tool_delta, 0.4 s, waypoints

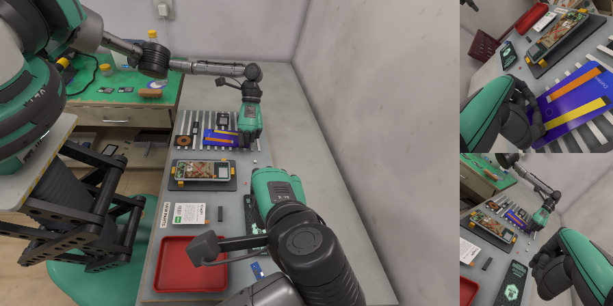R 71 357 192, -1 97 26, -1 -26 97, 0, tips 21 44 81, 18 47 124, 6 44 74, -10 40 66, -22 38 60. L 72 514 496, -1 100 -3, 6 3 100, 2, tips 17 -34 106, 18 -57 108, 6 -44 65, -10 -42 58, -21 -41 52. Base. Camera 538, 5 75 66, 100 -6 0

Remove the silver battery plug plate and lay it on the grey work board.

R500500500500500500500t500500500i500501501m500500500r500500500l500500500 L500500502500500500507t500506500i499495500m500500500r500500500l500500500 B500500500
